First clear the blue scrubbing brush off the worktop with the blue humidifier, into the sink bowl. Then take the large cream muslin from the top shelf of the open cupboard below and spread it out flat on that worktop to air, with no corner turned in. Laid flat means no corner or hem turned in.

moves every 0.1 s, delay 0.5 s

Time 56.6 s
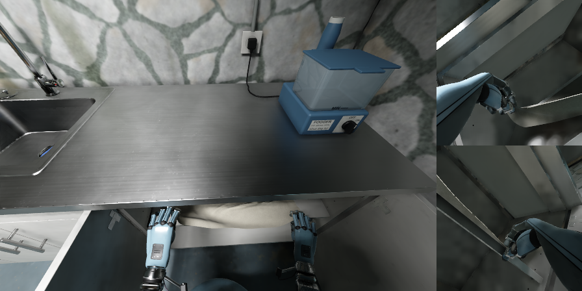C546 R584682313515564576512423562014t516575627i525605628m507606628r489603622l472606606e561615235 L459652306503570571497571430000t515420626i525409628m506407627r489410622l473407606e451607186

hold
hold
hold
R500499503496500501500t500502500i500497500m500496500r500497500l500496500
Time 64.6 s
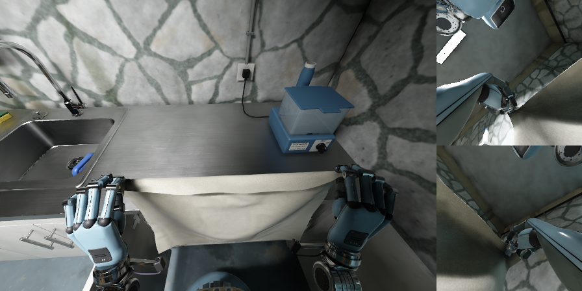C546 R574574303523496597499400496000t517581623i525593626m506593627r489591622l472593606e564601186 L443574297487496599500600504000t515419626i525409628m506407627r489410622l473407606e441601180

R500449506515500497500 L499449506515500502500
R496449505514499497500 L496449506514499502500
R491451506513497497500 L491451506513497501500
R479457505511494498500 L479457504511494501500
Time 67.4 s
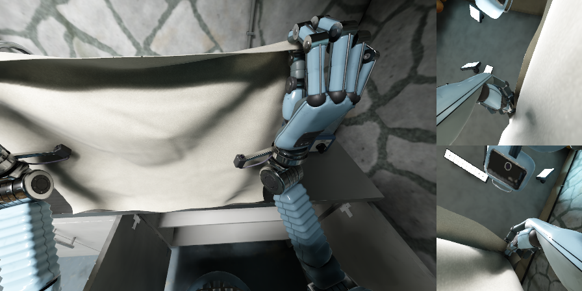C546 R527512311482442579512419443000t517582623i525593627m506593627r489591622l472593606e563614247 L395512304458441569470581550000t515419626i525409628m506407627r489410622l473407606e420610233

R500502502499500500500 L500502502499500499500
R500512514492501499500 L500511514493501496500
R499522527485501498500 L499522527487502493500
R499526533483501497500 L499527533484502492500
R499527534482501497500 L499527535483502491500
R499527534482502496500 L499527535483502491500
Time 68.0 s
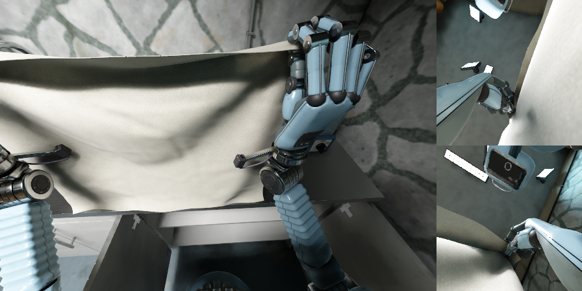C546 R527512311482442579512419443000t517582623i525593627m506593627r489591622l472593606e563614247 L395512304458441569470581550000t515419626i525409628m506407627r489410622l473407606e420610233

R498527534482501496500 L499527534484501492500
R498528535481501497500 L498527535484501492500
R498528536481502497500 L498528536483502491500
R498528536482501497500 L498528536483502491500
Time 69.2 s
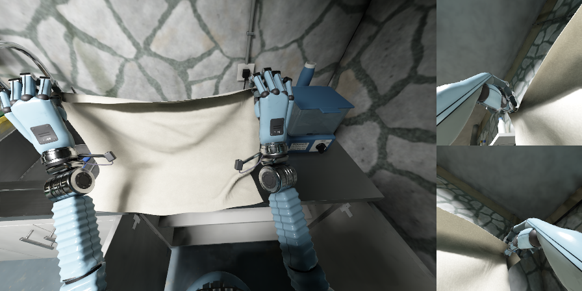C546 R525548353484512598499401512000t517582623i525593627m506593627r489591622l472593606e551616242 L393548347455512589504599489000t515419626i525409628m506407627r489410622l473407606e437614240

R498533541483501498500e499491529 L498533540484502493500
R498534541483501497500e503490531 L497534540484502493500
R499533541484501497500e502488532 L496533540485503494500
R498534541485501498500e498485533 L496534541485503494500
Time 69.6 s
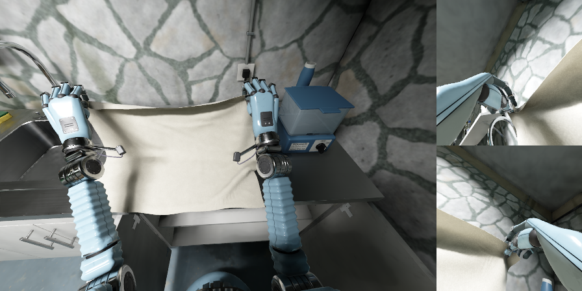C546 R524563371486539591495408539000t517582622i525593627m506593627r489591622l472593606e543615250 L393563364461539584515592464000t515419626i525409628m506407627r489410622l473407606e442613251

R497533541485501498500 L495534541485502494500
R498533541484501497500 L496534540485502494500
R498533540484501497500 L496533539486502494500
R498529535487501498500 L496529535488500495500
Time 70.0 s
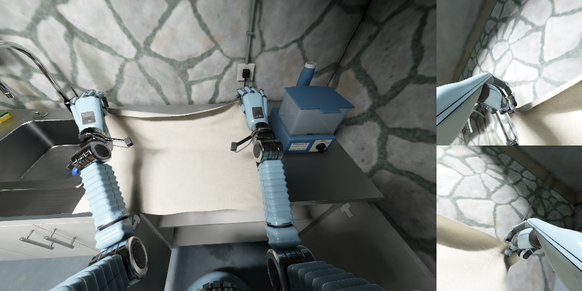C546 R524580388489562578492421561000t517582622i525593627m506593627r489591622l472593606e542611262 L392579381470561573522579443000t515419626i525409628m506407627r489410622l473407606e445608264

R498524530490501498500 L496525530490499497500
R499521526492501499500 L497522526492498498500
R500519523493500499500 L497519522493497498500
R500511514496500499500 L499510513
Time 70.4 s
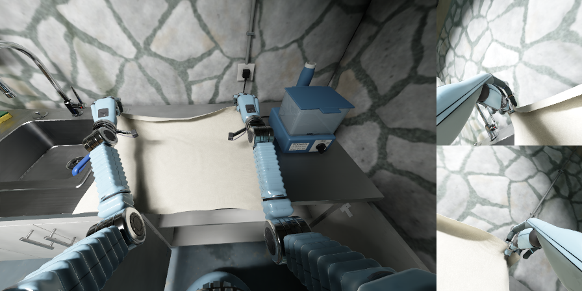C546 R523596405492579561490438578000t517582622i525593627m506593627r489591622l472593606e542604277 L391596399479579558526562426000t515419626i525409628m506407627r489410622l473407606e441599278

R500502505 L500501504
L500499499500500500500
hold
hold
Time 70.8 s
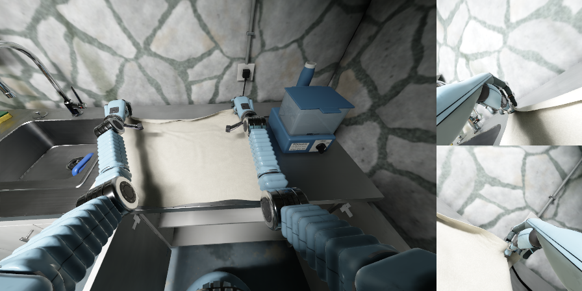C546 R522609419494588547490453588000t517582622i525593627m506593627r489591622l472593606e540593291 L390609412484588545529547417000t515419626i525409628m506407627r489410622l473407606e436585292

hold
hold
R500498499 L499498499
hold
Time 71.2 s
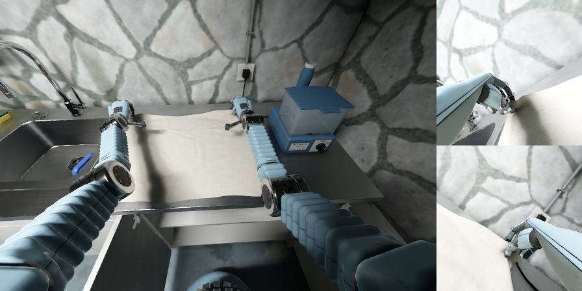C546 R522612422495590543490456589000t517582622i525593627m506593627r489591622l472593606e540588295 L390612415485590541531544416000t515419626i525409628m506407627r489410622l473407606e435579296

hold
hold
R500499500t500505499
R500499502t500503501i499497498m500499499r499502501l500502501 L500500501t502496499i500502499m500500499r500497500l499497500
R500499505501500500500t500497504i500506500m500508500r499510501l499510501 L500499503t502503501i501493500m501492500r500489501l499490501
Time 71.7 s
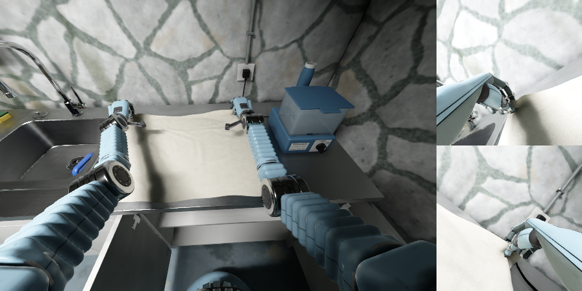C546 R522612422495590544490456589000t517582622i525593627m506593627r489591622l472593606e540588295 L390612415485590541531544416000t515419626i525409628m506407627r489410622l473407606e435579296

R500500507t500487503i500515500m500513500r500514501l498518501 L500499504t502509501i501483500m500487500r500482500l500482500
R500500506501500500500t500484502i500516500m500514500r500517499l499517500 L500499504t501513501i501483500m500486500r500487500l500485500
R500499506m500511500r500511499l501511499 L500500504t500510500i499487500m500489500r500489499l501489499
R500499506501500500500t500494500i500506500m500507500r500508499l502506499 L500499504t500506500r500493500l500494499
R500496507502500501500t500496500i500505500m500506500r500506500l501505500 L499496505t500506500i499495500m500494500r500492500l500493500
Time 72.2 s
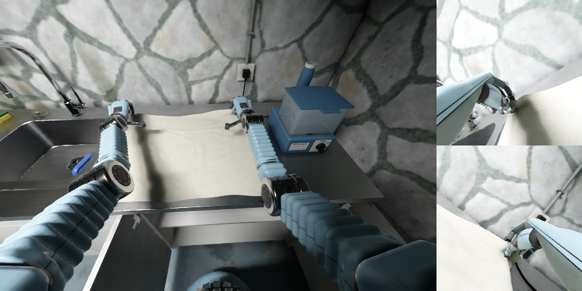C546 R522612423495590544490456589000t517583624i525594627m506594627r489592623l472595606e540588295 L390612416485590541531544416000t515419626i525408628m506406627r489409622l472406606e435578296

R500493506t500495499 L499492505l500495500
R500479504t500500498l500502500 L501479504t500501498
R500467499t500500498 L500468500t500500499
R500465487 L501466488e522519495
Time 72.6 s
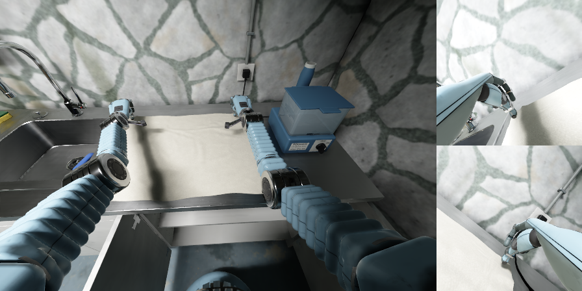C546 R522611426495589545490455589026t516568627i525611627m506610627r488610622l472614606e540585298 L390612418485590541531544416025t516431627i526390628m506390627r489391622l472387606e433575298

R499469475t500499500e503523482 L501469476e525528489
R499471465499500499500e512526480 L502471467
R498471458e521524480 L502471460
R497472454499500500500e528519482 L503472456
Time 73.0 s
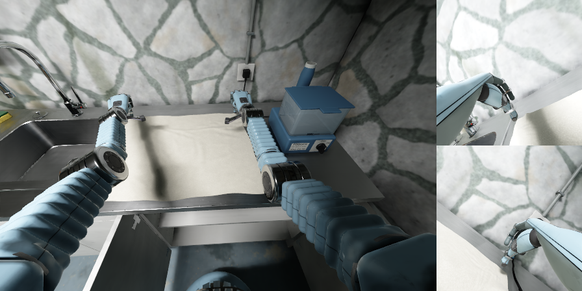C546 R522605428494588546490453588033t516565627i525615627m506614627r488615622l472618606e540582300 L390605420485590541531544416033t516436627i525386628m506385627r489385623l472382606e433571299

R497472453e533512486 L503471456e507522482
R497473454498499500500e528508489 L502471456e492522479
R496473454e515507490 L502472456e479521476
R497480466498499500500 L502480468e480515481
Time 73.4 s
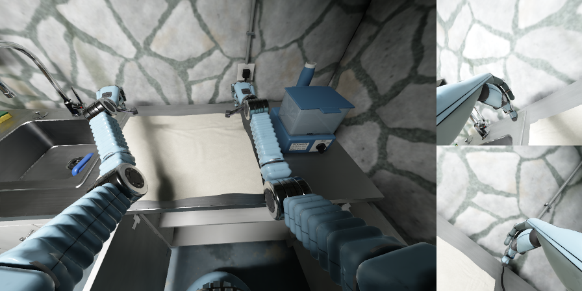C546 R521591416495589546490454588034t516564627i525615627m506615627r488615622l472618606e542590294 L390592409485590541531544416035t516437627i525386628m506385627r489385623l472382606e442581295

R499491484 L502491486e489505492
L502499499
hold
R500500500
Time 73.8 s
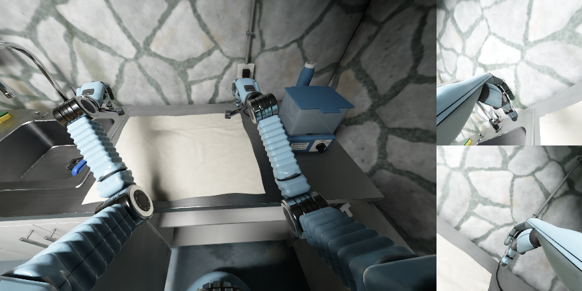C546 R520579396495589545490455589034t516564627i525615627m506615627r488615622l472618606e554596286 L391579389484590542531545416035t516437627i525386628m506385627r489385623l472382606e445592287

hold
hold
R499500500
hold
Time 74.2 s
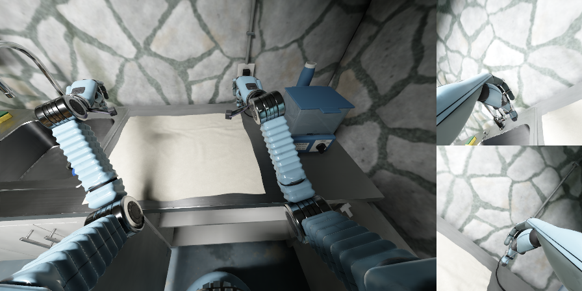C546 R520576390495590543490456589034t516564627i525615627m506615627r488615622l472618606e555598284 L391575383485590541531544416035t516437627i525386628m506385627r489385623l472382606e440596282

hold
hold
hold
hold
hold
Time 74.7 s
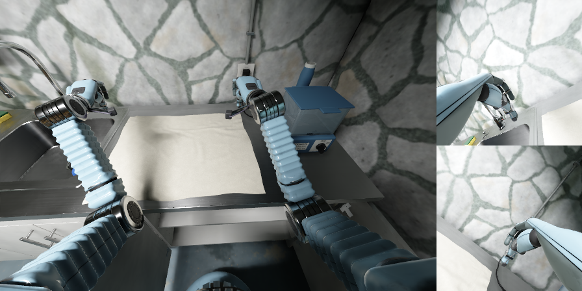C546 R520576390495590543489456589034t516564627i525615627m506615627r488615622l472618606e556598285 L391575383485590541531544416035t516437627i525386628m506385627r489385623l472382606e440596282

hold
hold
hold
hold
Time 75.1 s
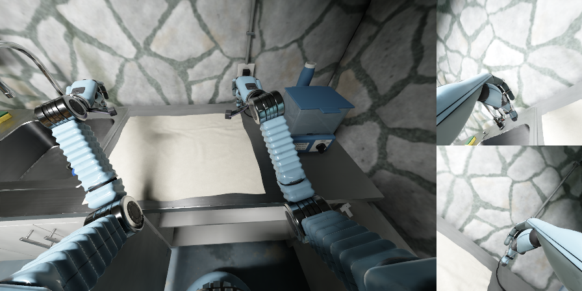C546 R520576390495590543489456589034t516564627i525615627m506615627r488615622l472618606e555598285 L391575383485590541531544416035t516437627i525386628m506385627r489385623l472382606e440596282

hold
hold
hold
hold
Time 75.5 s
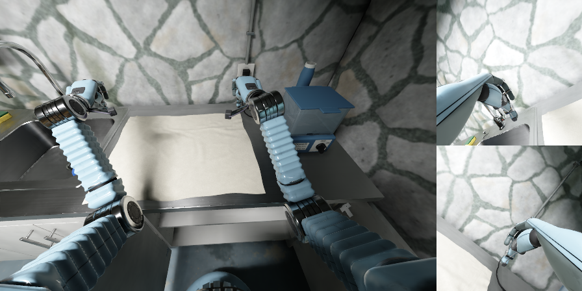C546 R520576390495590543489456589034t516564627i525615627m506615627r488615622l472618606e555598285 L391575383485590541531544416035t516437627i525386628m506385627r489385623l472382606e440596282

done
